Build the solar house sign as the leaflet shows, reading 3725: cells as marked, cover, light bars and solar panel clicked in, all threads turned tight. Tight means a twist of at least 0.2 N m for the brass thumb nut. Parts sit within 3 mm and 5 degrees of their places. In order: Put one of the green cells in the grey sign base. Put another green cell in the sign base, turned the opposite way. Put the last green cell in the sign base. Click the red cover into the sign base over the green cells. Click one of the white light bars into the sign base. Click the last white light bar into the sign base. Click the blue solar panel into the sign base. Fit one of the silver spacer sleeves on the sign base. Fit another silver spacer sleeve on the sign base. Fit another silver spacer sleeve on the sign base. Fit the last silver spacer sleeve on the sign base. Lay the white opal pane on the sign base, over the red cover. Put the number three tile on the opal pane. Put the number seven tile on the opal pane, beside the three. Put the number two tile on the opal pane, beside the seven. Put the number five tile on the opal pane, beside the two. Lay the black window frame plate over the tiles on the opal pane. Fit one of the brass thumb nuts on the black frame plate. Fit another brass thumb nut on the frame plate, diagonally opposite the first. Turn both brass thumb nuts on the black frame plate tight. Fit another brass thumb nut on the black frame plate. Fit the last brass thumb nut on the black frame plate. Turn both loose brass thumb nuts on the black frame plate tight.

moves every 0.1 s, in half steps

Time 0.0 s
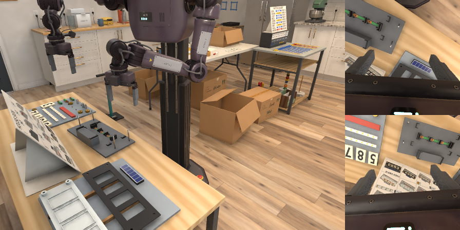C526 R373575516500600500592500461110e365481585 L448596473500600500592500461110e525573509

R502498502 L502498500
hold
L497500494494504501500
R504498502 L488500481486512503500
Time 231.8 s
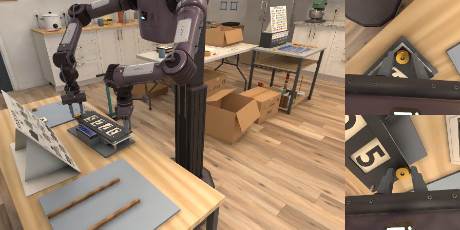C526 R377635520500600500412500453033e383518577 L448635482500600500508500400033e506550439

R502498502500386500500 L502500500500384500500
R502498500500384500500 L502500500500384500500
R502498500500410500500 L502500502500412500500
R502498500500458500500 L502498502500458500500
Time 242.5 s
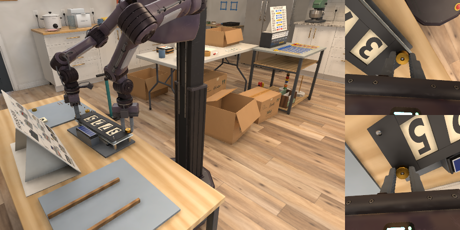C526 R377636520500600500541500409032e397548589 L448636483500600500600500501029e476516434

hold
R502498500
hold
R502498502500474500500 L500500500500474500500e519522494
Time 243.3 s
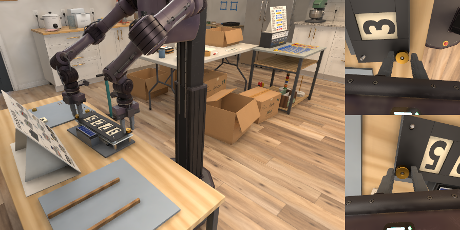C526 R377636520500600500594500466033e394544588 L448635482500600500569500572033e483523432

R502498502500386500500 L502500502500386500500
R502498502500386500500 L502500500500386500500
R502498500500386500500 L502498500500384502500
R502498500500386500500 L502500500498386500500
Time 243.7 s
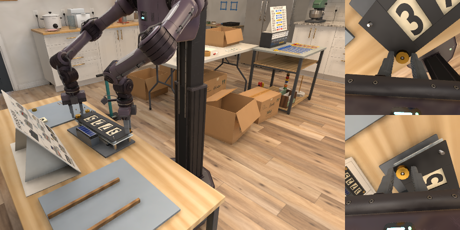C526 R377636520500600500587500549033e391539587 L448635482500600500489500599033e490531431

R502498500500384500500e485472489 L502500500500386500500
R502498500498384500500 L500498502500386500500
R502498500498386500500 L502498502500386500500
R502500502500386500500 L502500500500386500500e514520505
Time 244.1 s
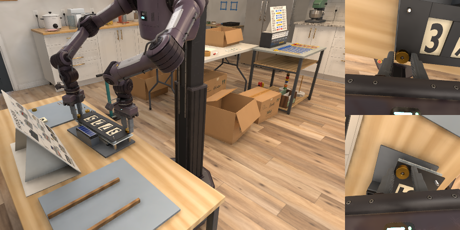C526 R377636520500600500517500598033e388533586 L448636483500600500417500555033e495537433

R502498502500386502500 L502500500500386500500
R502498500500386502500 L502498500500386500500
R502498500500386500500e490472479 L504500500500386500500
R502498500500386500500 L502500500498386500500
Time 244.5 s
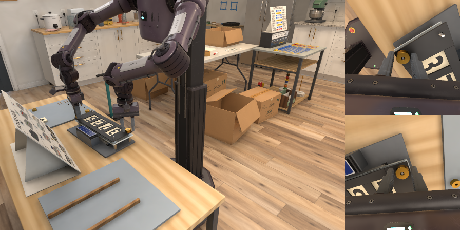C526 R377636520500600500436500577033e385528583 L448636482500600500404500472033e500542434

R502498500500386500500 L502500500500386500500
R502498500500386500500 L502498502500384500500
R500496500500386500500 L502498500500386500500e511520513
R502498502500386500500 L500500502500386500500
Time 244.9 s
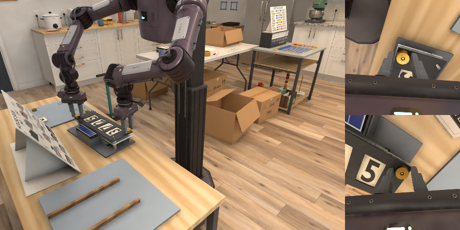C526 R376636520500600500400500500033e383522580 L448636482500600500460500408033e504547437

R504498502500386500500 L500500500500386500500
R502498500500386500500 L502498500500386500500
R502498500500386500500e497468470 L502498502500386500500
R502498500500412500500 L502500502500412500500
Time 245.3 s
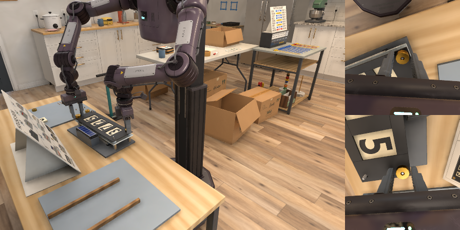C526 R377636520500600500434500425033e382516575 L448636483500600500542500409033e508552441

R502498500500458500500 L502500500500458500500
hold
hold
hold
R502498502500500500467 L502498502500500500467
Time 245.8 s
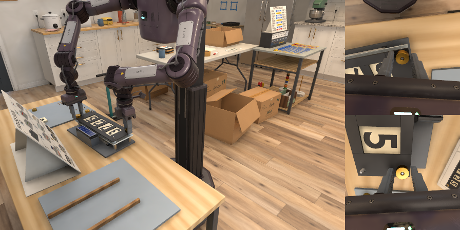C526 R377636520500600500442500419033e382514573 L448636482500600500551500414033e509553442

hold
hold
hold
hold
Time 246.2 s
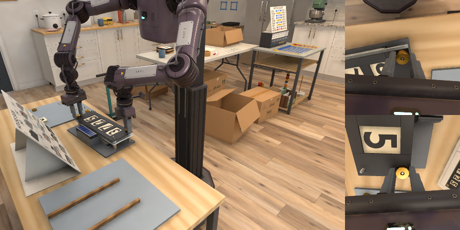C526 R377636520500600500442500419026e382514574 L448636482500600500551500414026e509553442

hold
hold
hold
R502498500500528500500 L502498500500526502500
R502500500500576500500 L502498500500574502500
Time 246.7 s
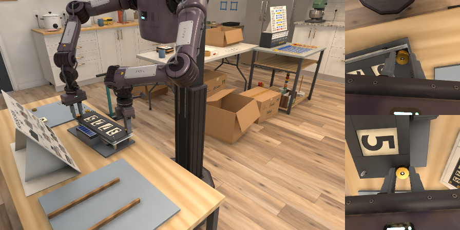C526 R377636520500600500429500429025e382515574 L448636482500600500537500407026e508553442

R502500500500606500500 L502498500500606500500e478476480
R502500500500616500500 L502498500500614500500
R502498500500618500500 L502498502500616500500
R502500500500618500500 L502498502500616500500
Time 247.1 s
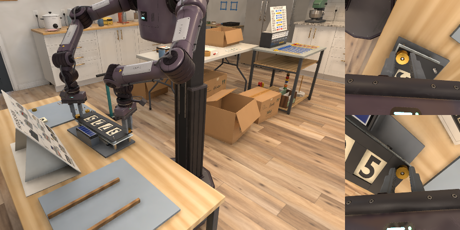C526 R377636520500600500400500510025e383521579 L448636482500600500453500412026e505548438

R502500500500616500500 L502498502500616500500
R502500500500616500500 L502500502500616500500e475472486
R502500500500618500500 L502500502500616500500
R502500500500618500500 L502500502500616500500
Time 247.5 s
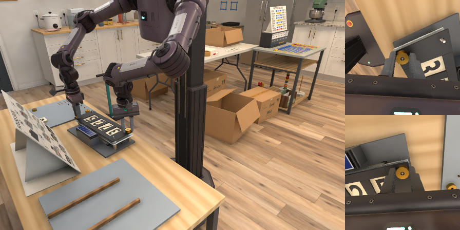C526 R377636520500600500445500584025e385528583 L448636482500600500402500480026e500542435

R502500500500618500500 L502500502500616500500
R500500500500618500500e510522505 L504500502500616500500
R500498500500618500500 L504500502500616500500
R500500500500618500500 L504500502500616500500e472470494
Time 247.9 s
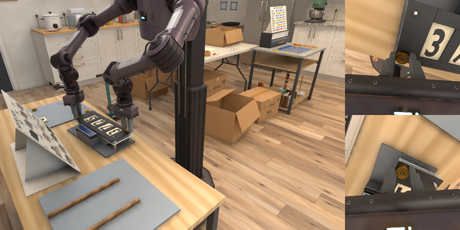C526 R377636520500600500531500595025e388533585 L447636482500600500422500563026e495537433

R500500500500616500500 L504500502500616500500
R500500502500618500500 L504500502500618500500
R500500502500618500500 L504500502500618500500
R502498502500618500500 L504500502500616500500
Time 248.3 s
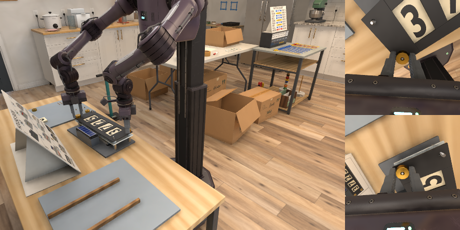C526 R377636520500600500594500535025e391538588 L447636482500600500500500600026e489531432

R502498500500618500500 L506500503500614500500
R502498500500618500500 L506500501500616500500e468464501
R502498500500616500500 L504500500500616500500
R502498502500618500500e512518495 L504500500500618500500
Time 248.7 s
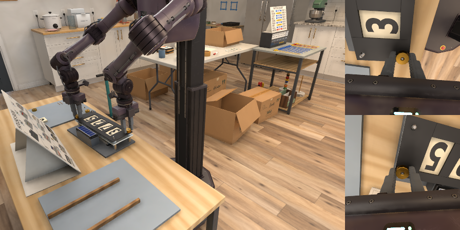C526 R377636520500600500586500449025e395544589 L447636482500600500577500563026e483523432

R502500502500618500500 L504500500500616500500
R502500502500616500500 L504500500500616500500
R502500502500590500510 L504500500498590500510
R502500502500544500508 L504498500498542500507
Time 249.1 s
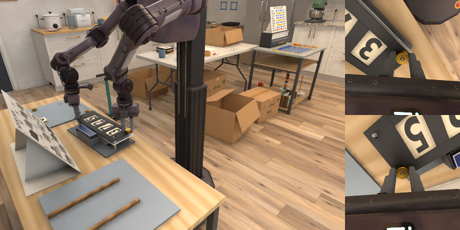C526 R377636520500600500529500404025e398548589 L448636483500600500600500495026e476517434

L504498500500510500500
hold
R502498500
hold
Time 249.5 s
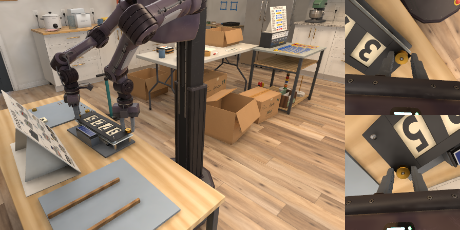C526 R376636520500600500528500404033e398548589 L448636483500600500600500494033e476516434

R502498498500474500500 L500500500500472500500
R502498500500428500500 L500500500500426500500
R502498500500396500500 L500500500500396500500
R502498500500386500500 L502498500500388502500
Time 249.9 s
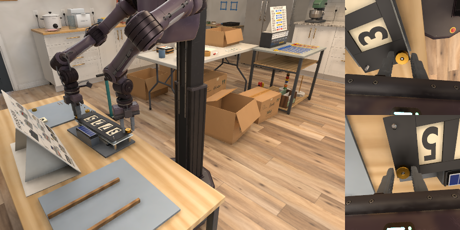C526 R376636520500600500576500435033e396546589 L447636483500600500587500550033e480521433

R504498500500384500500 L502498500500386502500
R504498500500386500500 L502500500500386500500
R502498500500386500500e481472488 L502500500500386500500e522528500
R500498500500386500500 L502500500500386500500
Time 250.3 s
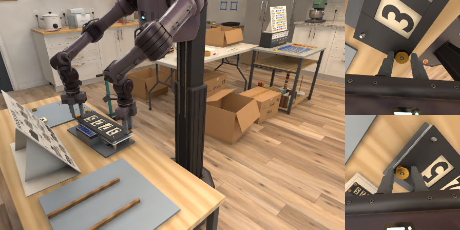C526 R377636520500600500599500516033e392541588 L448636483500600500518500598033e487528432

R500498500500386500500 L500498500500386500500
R504498502500386500500 L502498500500386500500
R502498500500386500500 L502500500500386500500
R502498500500386500500 L502500500500386500500
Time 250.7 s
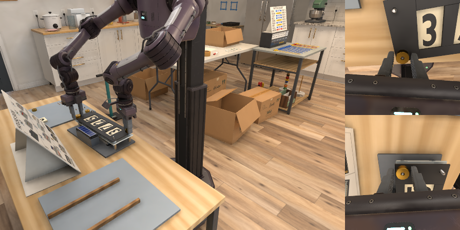C526 R377636520500600500551500586033e389536586 L448636483500600500436500577033e493534432

R502498500500386500500 L502500500500386500500
R502498500500386500500 L502500500498386500500e515524507
R502498500500386500500e487472485 L502498502498386500500
R502498500498386500500 L502498502500386500500
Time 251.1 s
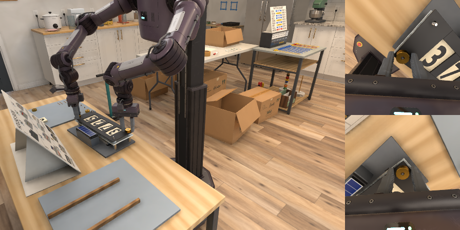C526 R376636520500600500467500594033e386530584 L448636482500600500400500500033e498540434

R502498502498386500500 L502500500500386500500
R504498502500386500500 L502500502500386500500
R502496500500386500500 L502498502500386500500
R502498500500386500500 L502500500500384500500
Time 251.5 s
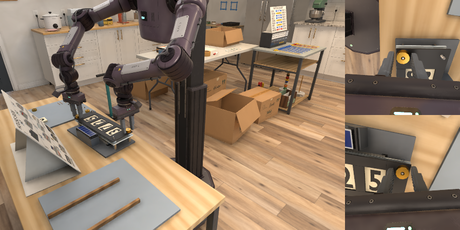C526 R377636520500600500406500535033e384525581 L448636483500600500436500424033e503546437

R502498500500386502500 L502500500500386500500e515518511
R502498500500386500500 L502498500500386500500
R502498502500386500500e493468469 L500498500500386500500
R502498502500386500500 L502500500500386500500
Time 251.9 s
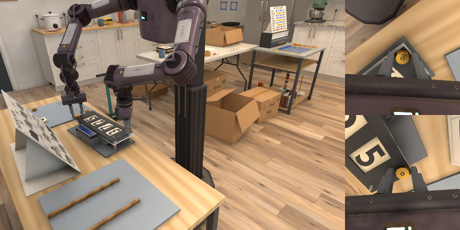C526 R377636520500600500413500451033e383518577 L448636482500600500517500401033e507551440

R502498500500412500500 L502500500500412500500
R502498500500458500500 L502498502500458500500
hold
hold
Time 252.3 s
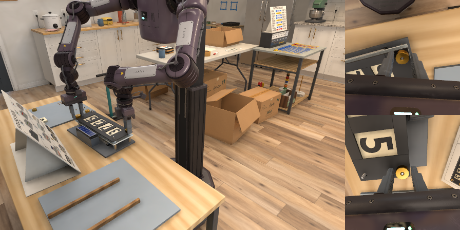C526 R377636520500600500431500428033e382515574 L448636482500600500545500411033e508553442

R502500502500500500500
hold
R502498502
R502498500500500500467 L502500500500500500467
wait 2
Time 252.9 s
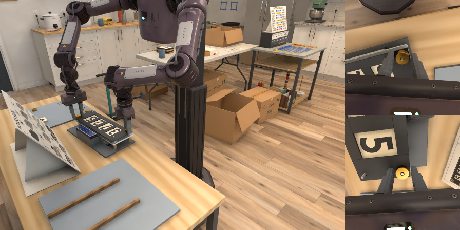C526 R377636520500600500431500427029e382515574 L448636482500600500545500411033e508553442

R502498502
hold
hold
R502498502500526500500 L502498500500524502500
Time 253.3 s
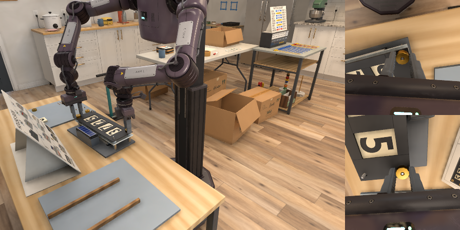C526 R377636520500600500429500429025e382515574 L448636482500600500543500410026e508553442

R502498502500570500500 L502498500500570502500
R502498502500598500500 L502498500500600500500e479476482
R502498502500606500500 L502498500500608500500
R502498502500608500500 L502498500500610500500
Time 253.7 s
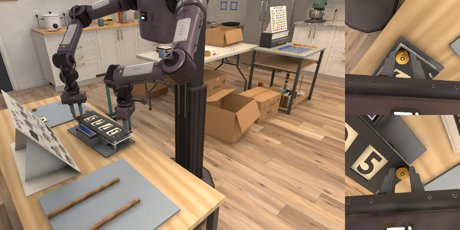C526 R377636520500600500400500494025e383520578 L448636482500600500471500404026e506549438

R502498502500608500500 L502498502500610500500
R502498502500610500500 L502498502500610500500
R502498502500610500500 L502498502500612500500e475474486
R502498502500608500500 L502498502500612500500
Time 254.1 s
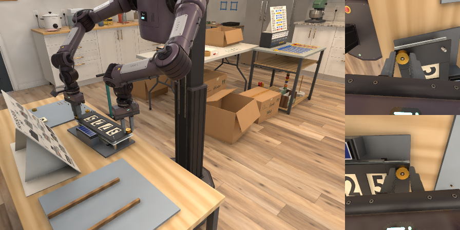C526 R377636520500600500428500570025e385526582 L448636482500600500409500458026e501544436

R502498500500608500500 L502498502500610500500
R502498500500610500500 L504498502500610500500
R502498500500612500500 L504498500500612502500
R502498502500610500500 L502498500500612500500e475472492
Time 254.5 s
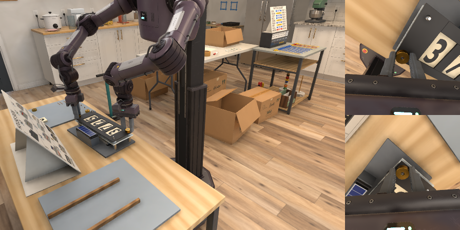C526 R377636520500600500502500600027e387532585 L448636482500600500408500539027e497539433

R502498500500610500500 L502498500500614500500
R500500502500612500500 L502498500500612500500
R502500500500610500500 L502498500500612500500
R502500500500610500500e510518499 L502498500500614500500e470468495
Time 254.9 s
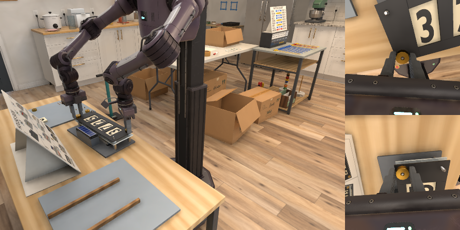C526 R377636520500600500575500566026e390537587 L448636482500600500467500595026e492534432

R504500498500612500500 L502498502500612500500
R502500500500610500500 L500498502500612500500
R502500500500610500500 L502498502500612500500
R502500500500610500500 L502498502500614500500
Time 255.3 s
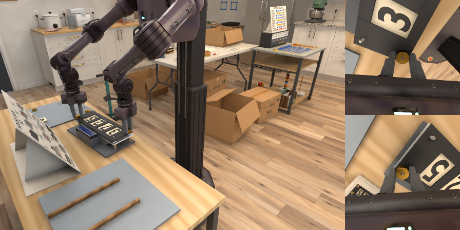C526 R377636520500600500600500490027e393541588 L448636482500600500549500587026e486527432

R502500500500612500500 L502498502500614500500
R502498500500612500500 L502498502500612500500e465464507
R502498500500610500500 L504498502500612500500
R502500500500586500500 L502498502500586500500
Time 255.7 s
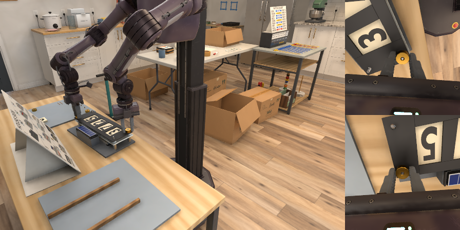C526 R377636520500600500561500421026e396546589 L447636482500600500597500525027e479520433

R502500502500542500500 L504498502500544500500
L504498500
hold
hold
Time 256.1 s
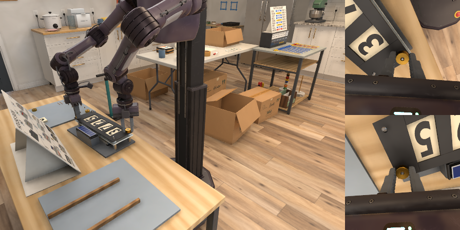C526 R377636520500600500553500416025e397547589 L447636483500600500599500514026e477518434

R502498502500530500500 L504498500500530500500
R502498502500556500500 L504498500500554500500
R502500500500542500500 L504498500500540500500
hold
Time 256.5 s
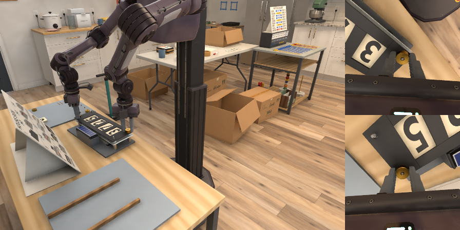C526 R377636520500600500530500405026e399549589 L448636482499600500599501488025e476516434

R502500502500504502500
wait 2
R502500502500500500510 L504498500500502500510
R502500502500500500508 L504498500500502500509
hold
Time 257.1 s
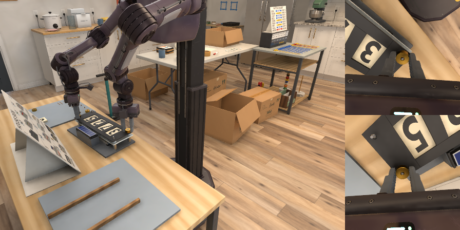C526 R377636520500600500529500404026e399549589 L448636482499600500599501488025e476516434

hold
hold
L500498500500500500500
L500500500
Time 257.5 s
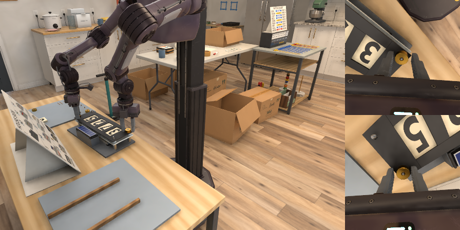C526 R377636520500600500529500404034e399549589 L448636483500600500599500487035e476516434

hold
hold
hold
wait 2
R504478504e490488499 L502480496500496500500
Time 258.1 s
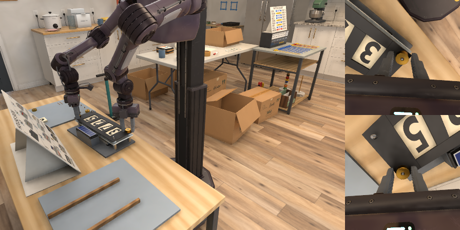C526 R377636520500600500529500404034e399549589 L448636483500600500599500487034e475516434

R509458513500502500500e481476512 L503462486500490500500
R522450542500504500500e476464544 L508456455500478500500
R542454574500506500500e477452574 L513458423500464500500e572478452
R554462597500508500500e484444595 L515464397500454500500e595484452
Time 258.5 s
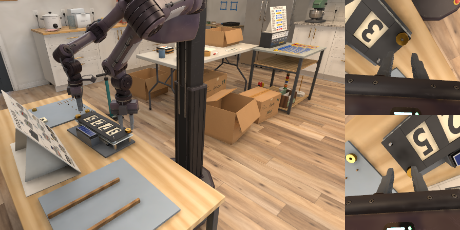C526 R381627529499600500527500404034e394541600 L448627473500600500600500504034e485510427

R563472610500510498500e501448602 L518474383500448500500e590480460
R564482616500510498500 L519482377500448500500
R562488616500510498503 L517486377500448500500
R562494616500510500500 L517490377500448500500
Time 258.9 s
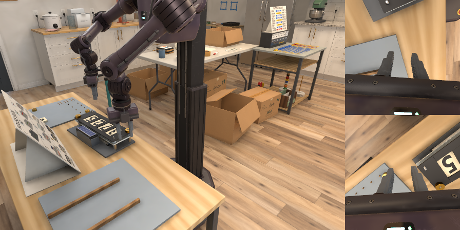C526 R394622553500600500519500402034e398530624 L452623446500600500590500543034e504506420

R562496616500508500500 L515492375498448500500
R562500614500508498500 L517496375498448500500
R559504610500508498500 L517500377500448500500
R552508595500508500500 L517504379500448500500
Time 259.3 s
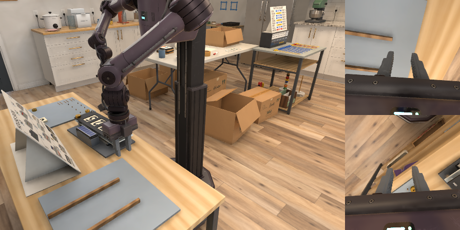C526 R408622578500600500513500401037e407512642 L455622419500600500566500575034e513506418

R541510578500506500500 L514504383500450500500
R529514555500504500500 L515508399500458500500
R519516534 L511510419498466500500
R509510517 L507512444498478500500
